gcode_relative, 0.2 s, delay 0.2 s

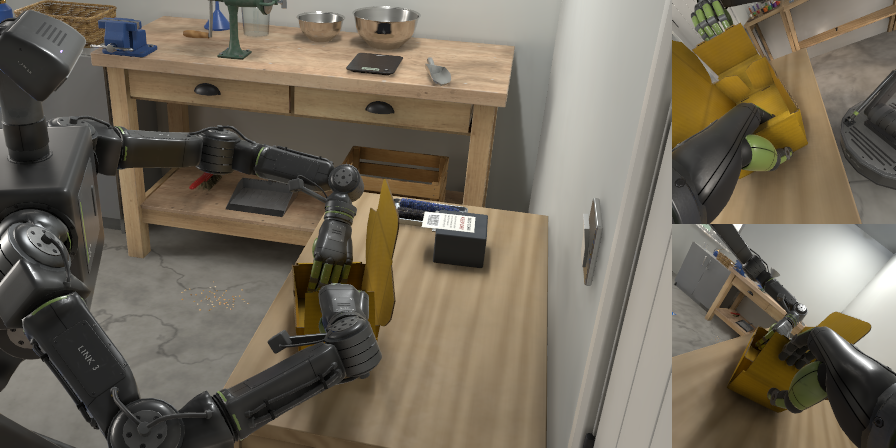R 484 -167 123, 3 57 -82, 7 82 57, 44, tips 15 17 124, 21 76 125, 4 76 125, -12 77 122, -28 79 109. L 495 107 26, -28 -6 -96, 12 99 -10, 4, tips 13 -45 124, 20 -64 125, 5 -64 123, -12 -63 121, -27 -64 109. Base. Camera 307 -1212 871, 15 87 -47, 99 -16 3

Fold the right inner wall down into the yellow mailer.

T1 G91 G1 X5.1 Y19.6 Z-8.2 A0.2 B-0.1 C0.0 S44.2
T2 G91 G1 X0.0 Y0.0 Z0.0 A0.0 B0.0 C0.0 S0.0
